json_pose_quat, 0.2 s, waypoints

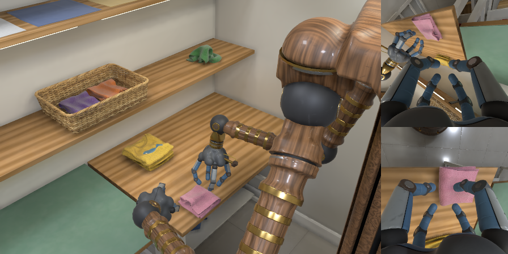R 603 -10 81, -1 24 -97, 68 71 17, 67, tips 0 -43 179, 43 0 179, 0 43 178, -43 0 179. L 568 303 209, 51 -60 -61, -26 57 -78, 37, tips 0 29 179, 29 0 179, 0 -28 179, -29 0 179. Base. Camera -220 915 1196, 59 -59 -55, -72 -70 -3
{"right": {"position": [0.603, -0.010, 0.081], "rotation": [0.049, -0.361, -0.925, -0.113], "gripper": 0.067, "thumb": [0.000, -0.043, 0.179], "index": [0.043, 0.000, 0.179], "middle": [0.000, 0.043, 0.178], "ring": [-0.043, 0.000, 0.179]}, "left": {"position": [0.568, 0.303, 0.209], "rotation": [0.187, -0.236, 0.867, -0.398], "gripper": 0.037, "thumb": [0.000, 0.029, 0.179], "index": [0.029, 0.000, 0.179], "middle": [0.000, -0.028, 0.179], "ring": [-0.029, 0.000, 0.179]}, "base": [0.000, 0.000, 0.000]}

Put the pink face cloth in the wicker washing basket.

{"right": {"position": [0.603, -0.008, 0.075], "rotation": [0.049, -0.365, -0.923, -0.112], "gripper": 0.066}, "left": {"gripper": 0.038, "middle": [0.000, -0.029, 0.179]}}
